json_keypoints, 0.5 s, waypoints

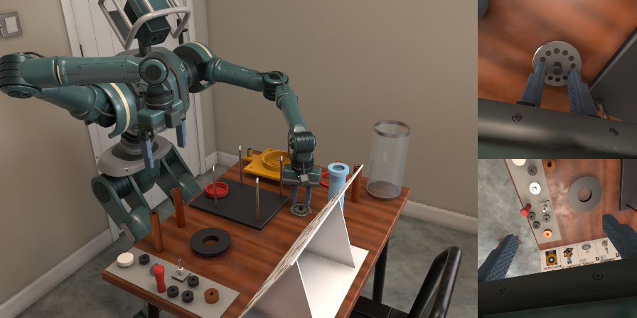R 365 -321 332, 0 0 -100, 0 100 0, 110. L 559 50 32, 1 0 -100, -97 -26 0, 29. Base. Camera 1029 -1023 818, -48 74 -47, 85 53 -4
{"right": {"points": [365.3, -321.0, 452.1, 365.2, -386.0, 332.1, 365.3, -256.0, 332.1]}, "left": {"points": [558.1, 50.7, 151.6, 535.0, 44.2, 31.4, 582.5, 56.8, 31.7]}, "base": [0.0, 0.0, 0.000]}

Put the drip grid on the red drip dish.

{"right": {"points": [365.3, -320.9, 452.1, 365.2, -386.0, 332.2, 365.3, -256.0, 332.1]}, "left": {"points": [557.8, 50.7, 137.1, 534.9, 44.1, 16.9, 582.5, 56.7, 17.2]}}
